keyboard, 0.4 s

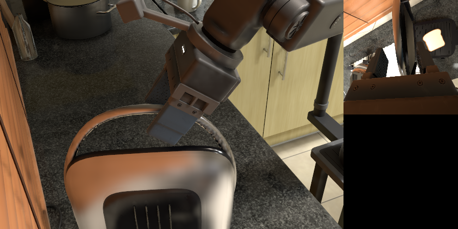R -23 328 424, -57 82 -7, -8 3 100, 57. Camera 728, -2 61 79, 100 4 0

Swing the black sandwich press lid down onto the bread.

> x56
